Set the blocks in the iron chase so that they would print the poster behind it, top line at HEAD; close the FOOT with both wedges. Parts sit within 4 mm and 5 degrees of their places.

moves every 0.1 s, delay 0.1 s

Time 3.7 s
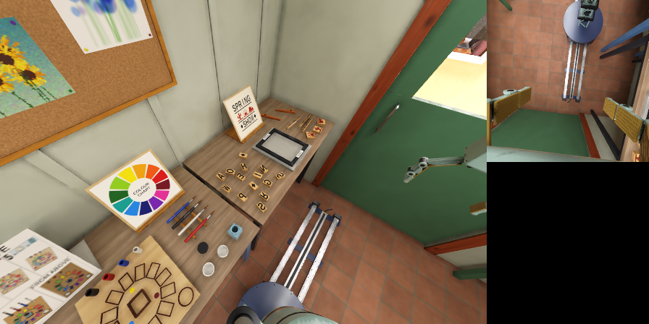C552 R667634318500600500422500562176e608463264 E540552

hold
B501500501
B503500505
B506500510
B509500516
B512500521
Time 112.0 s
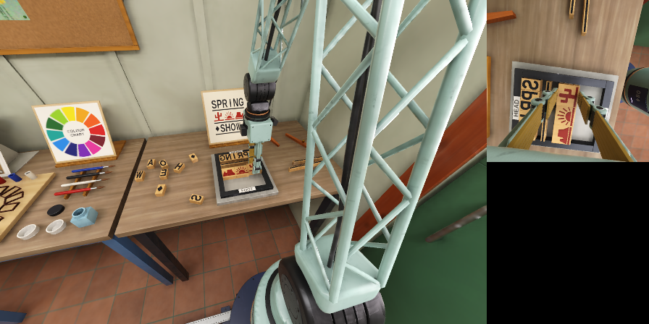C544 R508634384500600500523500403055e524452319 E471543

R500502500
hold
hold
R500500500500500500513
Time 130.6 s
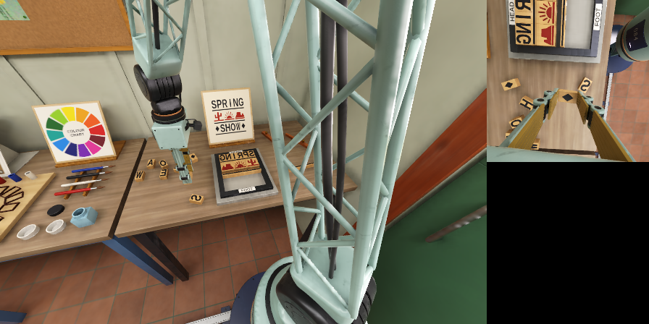C544 R443622359498600499516500401049e500451302 E471543

R549500503501498498500
R549500503501498497500
R548500502500497497500
R545501503500497497500
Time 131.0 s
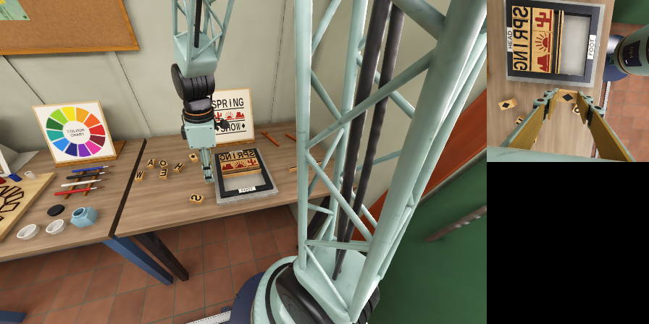C544 R465622360498600500519500402049e511448299 E471543

R537504502501498497500
R528507501501498497500
R517510501
R508511501500499497500
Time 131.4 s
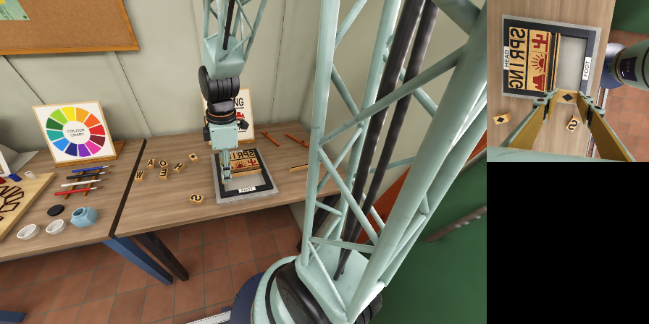C544 R479623361498600500523500403049e518447297 E471543

R502510501500499498500
R500507500
R500504500
hold
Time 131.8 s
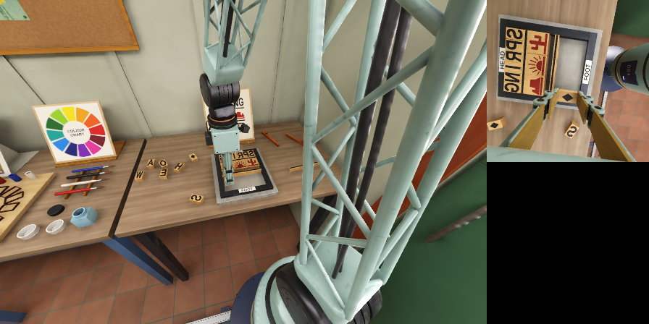C544 R480627361500600500523500403049e516448301 E471543

hold
hold
R500503500
R500508500
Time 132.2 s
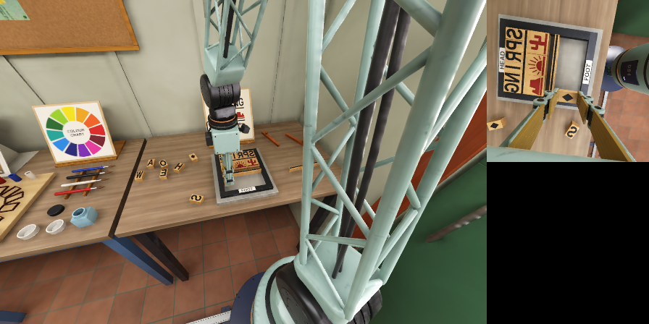C544 R480628362500600500523500403049e516448301 E471543

R500512500
R500513499
R499511499
R499507499
